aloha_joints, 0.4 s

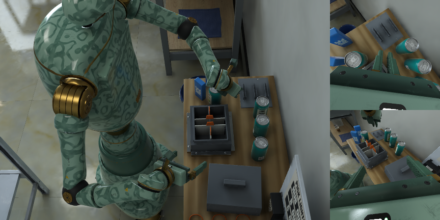R joints -2 38 16 120 -118 92 -92, 398 -270 271, 42 76 -50, 91 -33 26, 110. L joints 59 13 -72 83 77 -137 161, 523 128 170, 34 44 -83, 79 -61 -1, 13. Torso joints 445. Base. Camera 543 -820 1397, -19 54 -82, 97 20 -10
[1.033, 0.225, -1.260, 1.445, 1.337, -2.394, 2.818, 0.12, -0.042, 0.656, 0.287, 2.087, -2.058, 1.610, -1.612, 1.00, 0.445, 0.000, 0.000, 0.000]

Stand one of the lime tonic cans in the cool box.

[1.032, 0.227, -1.260, 1.447, 1.337, -2.395, 2.819, 0.12, -0.043, 0.655, 0.288, 2.090, -2.060, 1.609, -1.609, 1.00, 0.445, 0.009, -0.014, 0.044]
